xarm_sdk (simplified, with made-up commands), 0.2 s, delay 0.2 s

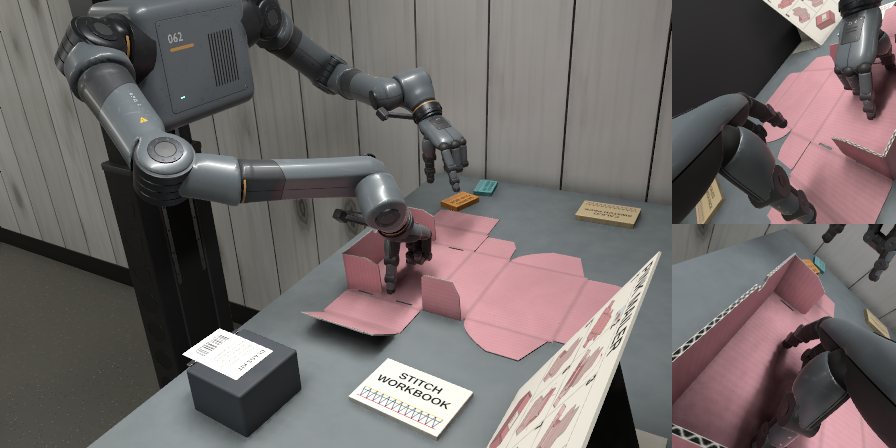R 547 33 13, 1 1 -100, -4 100 0, 74, tips 17 -15 121, 29 107 122, 6 44 75, -13 40 67. L 527 241 124, 16 -7 -98, -87 46 -17, 65, tips 17 8 123, 29 -102 125, 6 -44 75, -13 -40 67. Base. Camera 1089 -875 627, -55 72 -43, 81 58 -8
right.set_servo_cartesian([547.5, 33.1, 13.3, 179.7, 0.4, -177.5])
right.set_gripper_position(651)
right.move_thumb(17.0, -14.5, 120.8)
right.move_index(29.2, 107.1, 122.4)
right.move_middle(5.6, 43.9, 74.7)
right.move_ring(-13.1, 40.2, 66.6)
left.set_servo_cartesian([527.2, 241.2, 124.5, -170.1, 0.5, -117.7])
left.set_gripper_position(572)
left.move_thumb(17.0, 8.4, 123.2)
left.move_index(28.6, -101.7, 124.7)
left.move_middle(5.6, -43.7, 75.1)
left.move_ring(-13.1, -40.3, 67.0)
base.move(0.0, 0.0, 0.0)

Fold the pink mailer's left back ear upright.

right.set_servo_cartesian([546.1, 32.2, -5.6, 179.3, 0.1, -177.6])
right.set_gripper_position(518)
right.move_thumb(17.1, -7.8, 122.2)
right.move_index(28.1, 93.7, 126.6)
right.move_middle(5.6, 43.9, 74.9)
right.move_ring(-13.2, 40.2, 66.7)
left.set_servo_cartesian([567.1, 245.4, 100.8, -171.8, 0.7, -129.9])
left.set_gripper_position(305)
left.move_thumb(17.1, -14.7, 108.1)
left.move_index(26.8, -81.9, 114.1)
left.move_middle(5.6, -43.8, 75.7)
left.move_ring(-13.0, -40.3, 66.9)
